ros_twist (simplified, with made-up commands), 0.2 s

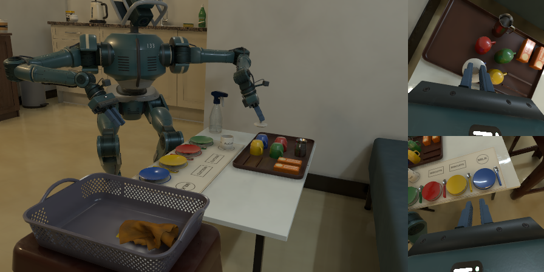R 467 -116 176, 45 54 -71, 77 -64 0, 17. L 387 523 144, 22 44 -87, 90 -44 0, 16. Base. Camera 1752 -201 543, -90 30 -31, 30 95 4

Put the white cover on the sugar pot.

right_twist: {linear: {x: 0.000, y: 0.000, z: 0.000}, angular: {x: 0.00, y: 0.00, z: 0.00}}
right_gripper: {position: 0.017}
left_twist: {linear: {x: -0.100, y: -0.249, z: -0.028}, angular: {x: 0.01, y: 0.00, z: 0.22}}
left_gripper: {position: 0.010}
cmd_vel: {linear: {x: 0.000, y: 0.000}, angular: {z: 0.00}}
